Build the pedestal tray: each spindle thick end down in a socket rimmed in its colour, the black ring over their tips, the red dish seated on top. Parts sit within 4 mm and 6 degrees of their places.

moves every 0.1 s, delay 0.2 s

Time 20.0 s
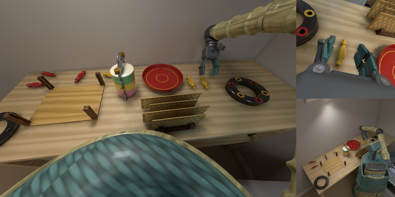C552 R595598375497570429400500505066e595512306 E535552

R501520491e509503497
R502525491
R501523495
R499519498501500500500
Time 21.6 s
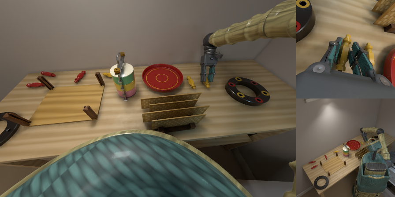C552 R597605372498576435400502505031e598505300 E535552

R537475499533504492500e518450440
R537481500533504492500e517457439
R537484500533504492500e515463441
R537487499533504493500e513469443
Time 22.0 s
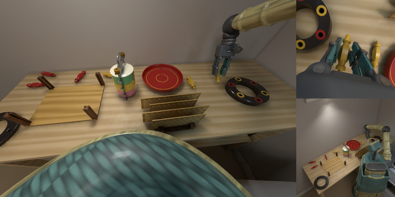C552 R611592372506596474401510514031e606484275 E535552

R537489499533504494500e510473447
R538492499532504495500e507478454
R538495499530504495500e501482464
R538500499529503496500e494486476
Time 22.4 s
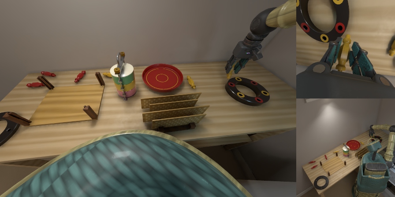C552 R627587372516596522404510525031e610473253 E535552

R536504499526503497500
R531507499521502498500
R525510499515502498500
R518510499510501498500
